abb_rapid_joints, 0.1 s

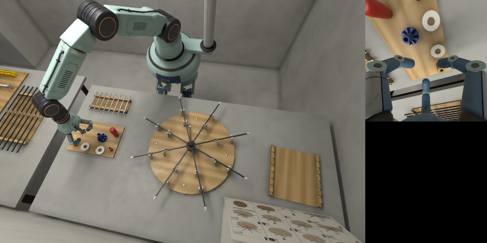R joints 30 40 75 6 56 17, 500 -300 90, 0 0 -100, 64 -77 0, 51, tips 0 -33 134, 29 17 134, -29 16 134. Torso joints 203. Base. Camera 794 286 929, -46 -14 -88, -19 98 -5
MoveAbsJ [30.0,40.2,74.6,6.2,56.4,17.2], vmax, fine, tool0;
g_MoveTo 50.8;
Set_thumb [0.0,-33.4,134.1];
Set_index [29.0,16.5,134.3];
Set_middle [-29.1,16.4,134.1];
Set_torso [202.6];
Set_base [0.0,0.0,0.0];

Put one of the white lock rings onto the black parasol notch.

MoveAbsJ [29.5,42.7,71.0,6.0,57.6,-3.0], vmax, fine, tool0;
g_MoveTo 51.4;
Set_thumb [0.0,-33.0,133.9];
Set_index [29.0,16.7,133.5];
Set_middle [-28.9,16.8,133.6];
Set_base [0.0,0.1,0.0];
